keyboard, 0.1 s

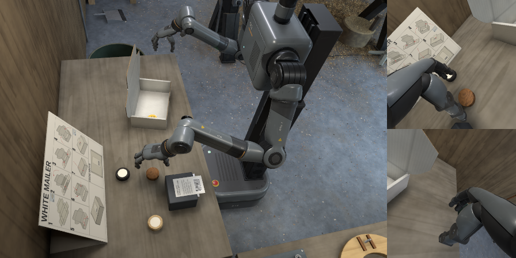R -58 959 1259, 0 100 -1, -99 0 12, 68, tips 17 4 123, 27 89 125, 6 89 124, -16 89 121. L -56 995 597, 1 100 1, 99 0 -13, 90, tips 17 7 124, 28 -100 125, 6 -100 124, -17 -100 121. Base. Camera 1105, 8 79 61, 99 -10 0

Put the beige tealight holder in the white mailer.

R> x1 L> d2 f1 s24 q1
